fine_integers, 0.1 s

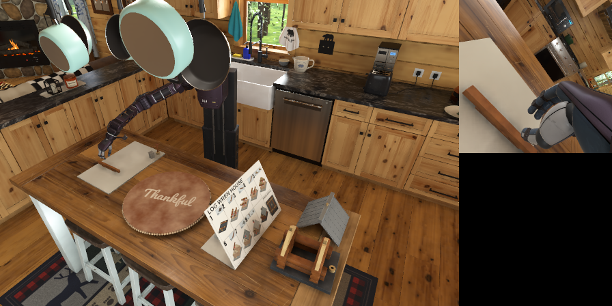R 546 -513 1019, -1 -22 -98, 96 -28 5, 21, tips 13 23 104, 20 56 105, 5 56 105, -8 34 55, -18 33 50. Base. Camera 1726 595 2043, -79 -22 -58, -27 96 -1
54618,-51319,101909,23725,17762,-2046,2107,1283,2258,10450,1978,5618,10528,508,5632,10492,-832,3368,5541,-1787,3260,5007,0,0,0

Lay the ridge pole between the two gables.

54752,-51351,101105,23723,17760,-2059,2092,1297,2251,10423,2050,5621,10529,520,5614,10462,-836,3373,5526,-1804,3262,4971,0,-18,-4
